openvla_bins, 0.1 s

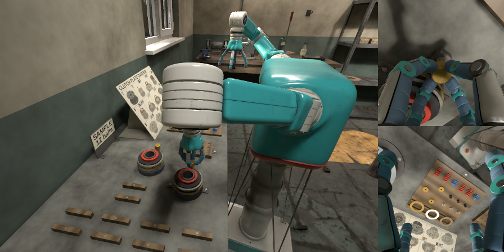R 240 -337 994, -1 86 51, -34 48 -81, 126, tips 0 -72 123, 71 0 123, 0 71 123, -71 0 123. L 9 133 680, 0 86 51, 30 -49 82, 18, tips 0 16 123, 15 0 123, 0 -16 123, -17 0 123. Camera 1366, 1 -86 -51

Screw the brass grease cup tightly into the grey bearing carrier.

128 128 128 128 128 128 255 128 128 128 128 128 128 128 128 128 128 128 128 128 128 128 128 165 150 7 128 128 128 128 128 128 128 128 128 128 128 128
